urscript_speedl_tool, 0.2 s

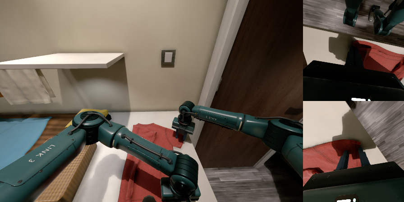R 171 494 398, 0 100 0, 90 0 -44, 31. L 87 494 127, 1 100 0, -100 1 -1, 3. Base. Head -1 31. Camera 508, 0 52 85, 100 0 0

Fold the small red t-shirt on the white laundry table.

speedl(in_tool([-0.002, -0.002, 0.006, 0.01, 0.01, 0.00]), a=5) # right
rq_move(190) # right
speedl(in_tool([0.000, 0.000, 0.000, 0.00, 0.00, 0.00]), a=5) # left
rq_move(245) # left
set_base([0.000, 0.000, 0.00])
set_head([0.00, 0.00])
